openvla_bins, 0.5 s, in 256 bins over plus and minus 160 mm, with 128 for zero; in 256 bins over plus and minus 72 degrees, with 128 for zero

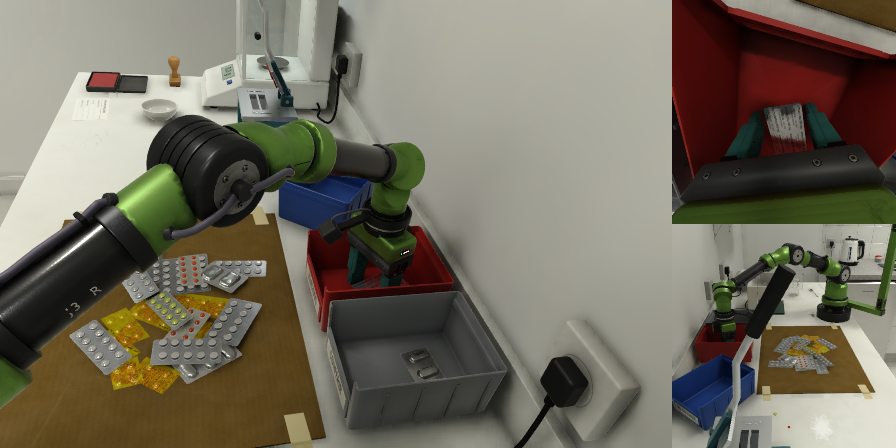R 54 101 779, -12 81 58, -60 -52 61, 60. Camera 539, 12 -81 -58

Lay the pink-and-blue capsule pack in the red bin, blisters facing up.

128 128 128 128 128 128 135
